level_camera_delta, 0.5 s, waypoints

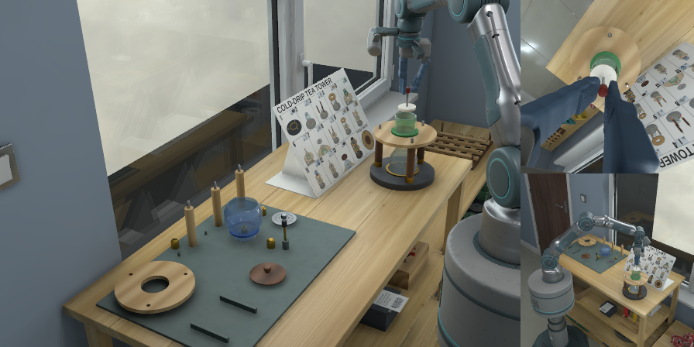R 402 657 1767, 0 100 1, -100 0 8, 12. Base. Camera 946, -2 46 89, 100 4 0

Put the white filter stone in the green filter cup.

R498538497500500500496
